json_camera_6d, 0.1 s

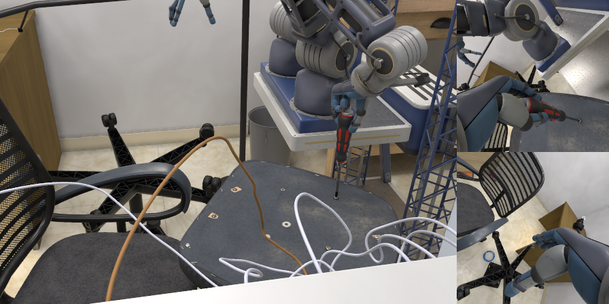R -91 -337 1220, 0 86 51, -98 9 -16, 81, tips 13 -10 103, 18 89 104, 3 90 105, -11 90 102. L 242 -60 962, -2 84 54, 37 51 -78, 20, tips 11 -20 104, 19 -51 105, 4 -55 105, -8 -37 46. Camera 1289, 1 -86 -51
{"right": {"position": [-0.091, -0.337, 1.220], "rotation": [0.179, 0.506, -0.844, -0.984, 0.088, -0.156], "gripper": 0.081, "thumb": [0.013, -0.010, 0.103], "index": [0.018, 0.089, 0.104], "middle": [0.003, 0.090, 0.105], "ring": [-0.011, 0.090, 0.102]}, "left": {"position": [0.242, -0.060, 0.962], "rotation": [0.927, -0.185, 0.327, 0.375, 0.508, -0.776], "gripper": 0.020, "thumb": [0.011, -0.020, 0.104], "index": [0.019, -0.051, 0.105], "middle": [0.004, -0.055, 0.105], "ring": [-0.008, -0.037, 0.046]}}

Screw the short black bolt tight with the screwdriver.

{"right": {"position": [-0.091, -0.337, 1.220], "rotation": [0.179, 0.506, -0.844, -0.984, 0.087, -0.156], "gripper": 0.081, "thumb": [0.013, -0.010, 0.103], "index": [0.018, 0.089, 0.104], "middle": [0.003, 0.090, 0.105], "ring": [-0.011, 0.090, 0.102]}, "left": {"position": [0.243, -0.057, 0.962], "rotation": [1.000, 0.016, -0.010, -0.017, 0.551, -0.834], "gripper": 0.005, "thumb": [0.008, -0.042, 0.096], "index": [0.018, -0.047, 0.104], "middle": [0.004, -0.039, 0.097], "ring": [-0.008, -0.036, 0.047]}}
